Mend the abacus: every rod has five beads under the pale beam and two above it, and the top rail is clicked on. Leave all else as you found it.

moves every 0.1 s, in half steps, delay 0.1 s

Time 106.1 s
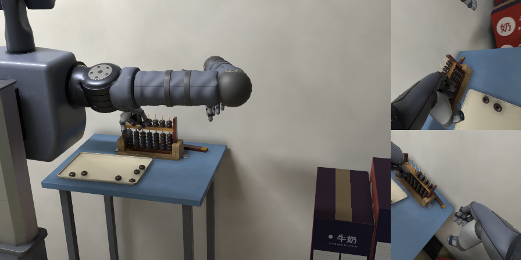C523 R510660658500600500499500600033t515523625i521571625m504571626r488572622l472573609e523602555 L441685675500600501420501440015t517474606i517432608m506457574r490460566l479461559e343629679

L475546444497534501500e476514497
L477544445500536500500e478510497
L477546445500536500500e480512496
L475546446500534500500
L475546446500534500500
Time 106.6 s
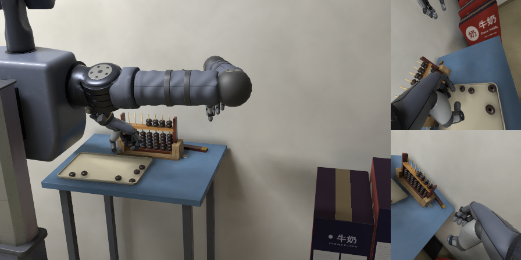C523 R510660658500600500499500600033t515523625i521571625m504571626r488572622l472573609e523602555 L434697660500600500405500470015t517474606i517432608m506457574r490460566l479461559e336633678

L477544447498534499500
L479540452498532499500
L483532459500526500500
L489520476500514500500
hold
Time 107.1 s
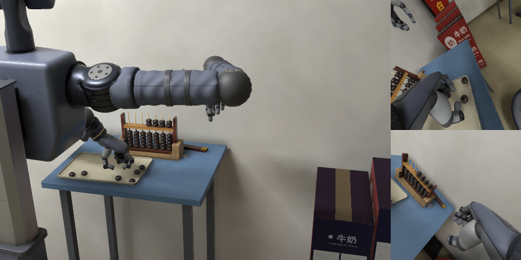C523 R510660658500600500499500600033t515523625i521571625m504571626r488572622l472573609e523602555 L429708647500600500400500497015t517474606i517432608m506457574r490460566l479461559e333637676

hold
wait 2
L502526501
L500548500e509522490
L498546499e507520492
L500530500500502500500e504514493
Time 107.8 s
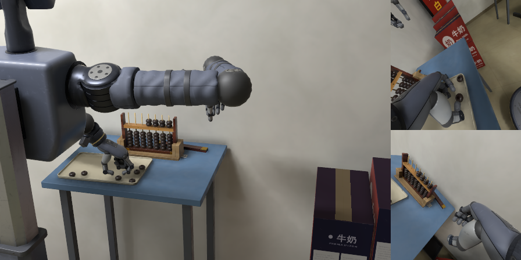C523 R510660658500600500499500600033t515523625i521571625m504571626r488572622l472573609e523602555 L429713647500600500400500497015t517474606i517432608m506457574r490460566l479461559e333640675

L500516500
hold
hold
Lt500496500i500503501
Li500504501
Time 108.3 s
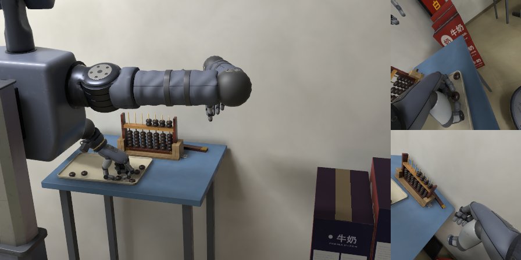C523 R510660658500600500499500600033t515523625i521571625m504571626r488572622l472573609e523602555 L429717647500600500400500498014t517474606i517433607m506457574r490460566l479461559e334641674

hold
Lt501497501i501504501
Lt501500500i500501500
Lt501497498i501504498m500500498r500500498l500500498
Lt501494497i501506497m500500497r500500497l501500497
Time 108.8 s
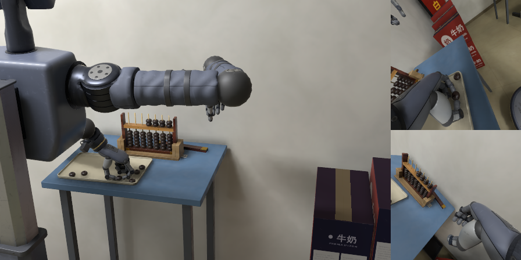C523 R510660658500600500499500600033t515523625i521571625m504571626r488572622l472573609e523602555 L429717647501600500400501498010t517471606i518435607m506457574r490460566l479461559e334641674

Lm500500497
L498498499t501493498i501507498m500500497r500500497l501499497
L499472504m500500497r500500497
L501444511500498500500i501507498m500500497l500500498
L508434528500488500500m500500497r500500497l500500498
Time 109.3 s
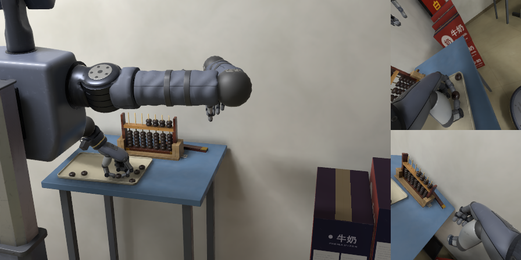C523 R510660658500600500499500600033t515523625i521571625m504571626r488572622l472573609e523602555 L429713648500600500400500498008t518470606i518436607m507457569r490460561l479460555e333640675

L513440546499478502500
L515446553499470502500m500500497r500499497l500499498
L516452555500466500500e506480508
L517454553500466500500
L516454555500466500500m500499498r500499498l500499498
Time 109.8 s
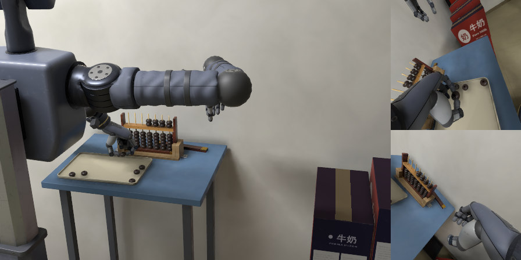C523 R510660658500600500499500600033t515523625i521571625m504571626r488572622l472573609e523602555 L432698660500600500403500474008t518470606i518436607m507457565r490459558l479460553e333633678

L514454555502464501500
L514454555502464501500
L517454553500464500500i501508497m500499499r499498499
L517456553500464500500
L517456553500464500500e525474506
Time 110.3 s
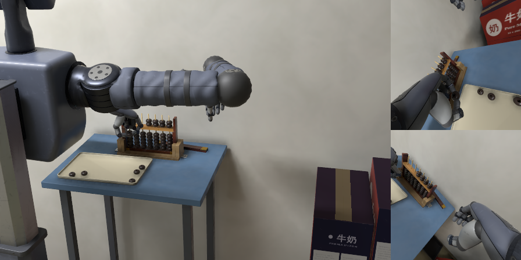C523 R510660658500600500499500600033t515523625i521571625m504571626r488572622l472573609e523602555 L437686675500600499417500444009t518470606i518437607m507455563r490458556l478459551e337629679

L516456555502464501500e528474504
L516456555502466501500e529478503
L516460555500466500500e531480501
L517466560500464500500
L518474562502464501500
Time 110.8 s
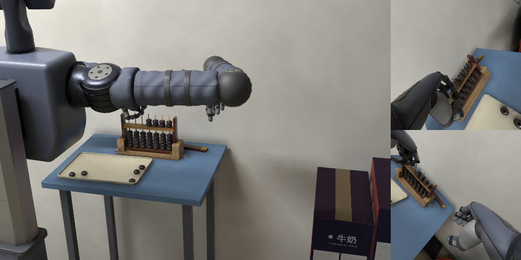C523 R510660658500600500499500600033t515523625i521571625m504571626r488572622l472573609e523602555 L441674690500600499440499420009t518470606i518437607m507455563r490457556l478459551e345623680

L517484560502468501500
L514492550500474500500
L508498530500484500500
hold
hold
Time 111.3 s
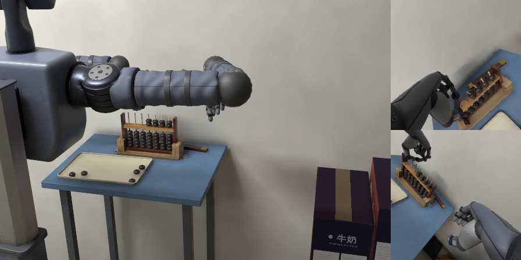C523 R510660658500600500499500600033t515523625i521571625m504571626r488572622l472573609e523602555 L445671702500600499460499408009t518470606i518437607m507455563r490457556l478459551e353621679

hold
L495514503
L494528505
L497532503
L497528501t500495498i501506498
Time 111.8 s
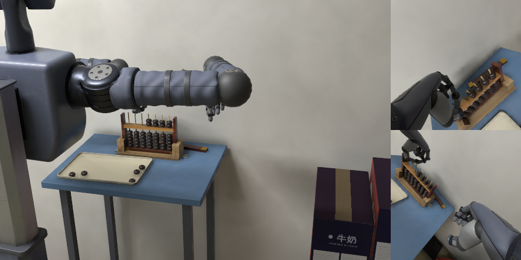C523 R510660658500600500499500600033t515523625i521571625m504571626r488572622l472573609e523602555 L444675703500600500460499408009t518470606i518437607m507455563r490457556l478459551e353623679

L500524500t500498499i500502499e501506498
L498524499t500501500i500499500
L500516500t500503500i500498500
L499502502t500504501i500497499
L499468502i500498500
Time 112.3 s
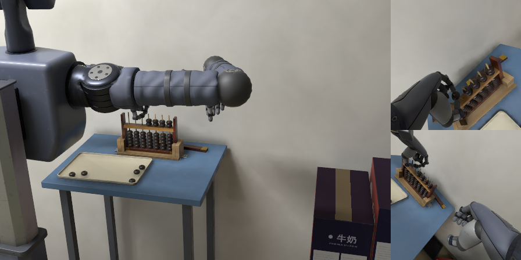C523 R510660658500600500499500600033t515523625i521571625m504571626r488572622l472573609e523602555 L444680703500600500460500408013t518472606i518434608m507455563r490457556l478459551e353625678

L495440494502498501500t500502500
L480450471500486500500i500499500m500501503r500502502l500501501
L462480446500472500500m500501506r500501504l500501503e486494504
L452510439500466500500t499500500r500502507l501502506e487510500
L449526442500464500500m500500506l500500504e490522497
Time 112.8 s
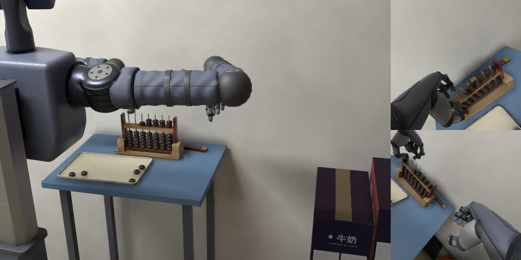C523 R510660658500600500499500600033t515523625i521571625m504571626r488572622l472573609e523602555 L439672696500600500473500404015t518474606i518432607m507456567r490458558l478460553e351622679

L448540446499462502500m500500506l501500502
L448544451499462502500r500500502l500500502
L448546452499462502500r500500502
L448548452500462500500m500500501
L448546452500462500500r500500502l501500502e495536488
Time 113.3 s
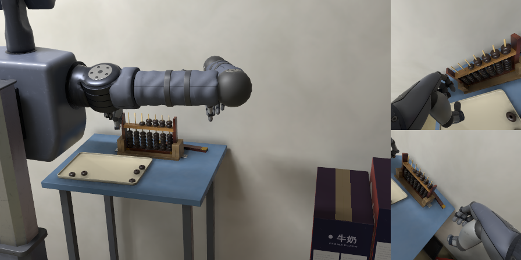C523 R510660658500600500499500600033t515523625i521571625m504571626r488572622l472573609e523602555 L423684681500600500511500401015t517474606i518432607m507456574r490459564l478460558e348634676

L448546452499462502500e500516494
L448546452499462502500e503506497
L450546453499462502500e503504499
L450544453499462502500e499512496
L447544454500464500500e498516493
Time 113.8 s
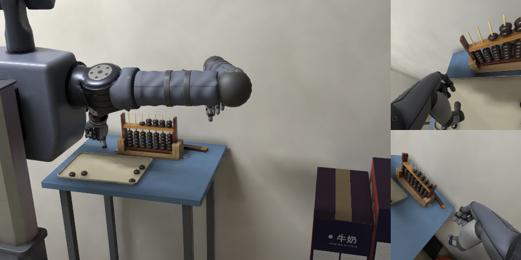C523 R510660658500600500499500600033t515523625i521571625m504571626r488572622l472573609e523602555 L411695669500600501542501409015t517474606i518432607m507456574r490459566l479460559e348636675

L448546452498464499500e497512495
L449544455498462499500e499510496
L456538459500466500500e500514494
L463532465499472502500e496518492
L479520481499484502500e497512495
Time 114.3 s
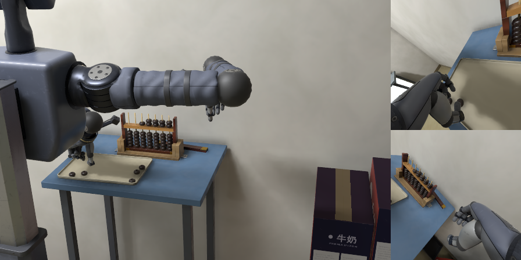C523 R510660658500600500499500600033t515523625i521571625m504571626r488572622l472573609e523602555 L397707656500600501570500429015t517474606i518432607m507456574r490459566l479460559e347641673

hold
L500500500
hold
L500504500
L500526500
L500546500498500499500
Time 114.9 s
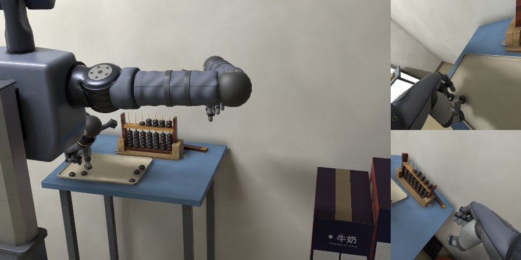C523 R510660658500600500499500600033t515523625i521571625m504571626r488572622l472573609e523602555 L396709656500600501572501431015t517474606i518432607m507456574r490459566l479460559e347642673

L500544500
L500530500
L498516499
hold
Lt501495500i500504501
